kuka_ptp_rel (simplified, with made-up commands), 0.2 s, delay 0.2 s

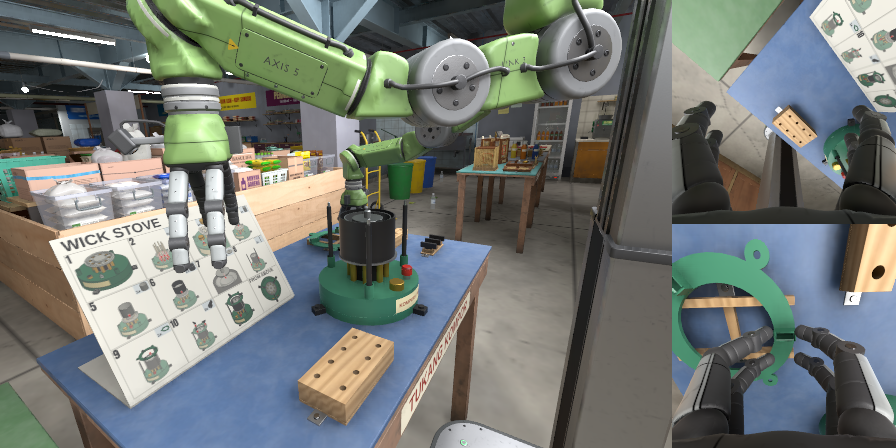R joints 8 25 20 35 151 96 -35, 586 -273 832, 0 0 -100, -100 4 0, 24, tips 18 -20 146, 18 20 146, -18 20 147, -18 -20 147. L joints 42 -21 89 44 122 146 -148, 384 471 1057, 0 0 -100, 68 -74 0, 126, tips 18 83 141, 18 -82 142, -18 -82 142, -18 83 142. Torso joints 831. Base. Camera 39 728 1186, 51 -81 -28, -85 -52 -4

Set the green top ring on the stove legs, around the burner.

R: PTP_REL {A1 0.26, A2 1.29, A3 -0.91, A4 -0.86, A5 0.21, A6 -0.58, A7 0.49}
R: GRIP(43.9)
R: SET_thumb({thumb_x 0.0, thumb_y -3.8, thumb_z 0.0})
R: SET_index({index_x 0.0, index_y 4.2, index_z 0.0})
R: SET_middle({middle_x 0.0, middle_y 3.8, middle_z 0.0})
R: SET_ring({ring_x 0.0, ring_y -3.8, ring_z 0.0})
L: PTP_REL {A1 0.06, A2 -0.07, A3 0.06, A4 0.03, A5 0.01, A6 0.01, A7 -0.06}
